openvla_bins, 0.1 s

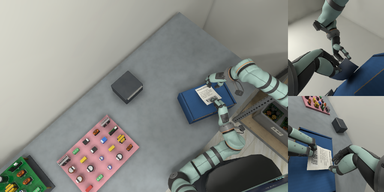R 321 -47 1031, 13 37 92, -94 -25 23, 14, tips 13 26 105, 18 53 106, 3 52 106. L 321 23 1013, -31 -59 75, 19 73 65, 0, tips 13 -34 104, 18 -44 104, 3 -42 105. Base. Camera 1096, 0 -33 -94

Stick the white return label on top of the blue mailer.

125 133 134 128 128 128 43 128 128 128 128 128 128 128 128 128 129 132 132 128 128 128 0 128 128 128 128 128 128 128 128 128 128 128 128
